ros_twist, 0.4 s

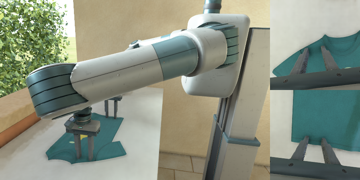R 518 -199 815, 0 0 -100, 100 -1 0, 42. L 519 186 814, 0 0 -100, 100 0 0, 42. Base. Camera 215 797 1339, 15 -94 -32, -99 -17 3

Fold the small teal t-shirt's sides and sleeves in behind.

right_twist: {linear: {x: 0.016, y: 0.000, z: 0.000}, angular: {x: 0.00, y: 0.00, z: 0.00}}
right_gripper: {position: 0.036}
left_twist: {linear: {x: 0.015, y: 0.000, z: 0.000}, angular: {x: 0.00, y: 0.00, z: 0.00}}
left_gripper: {position: 0.038}
cmd_vel: {linear: {x: 0.000, y: 0.000}, angular: {z: 0.000}}
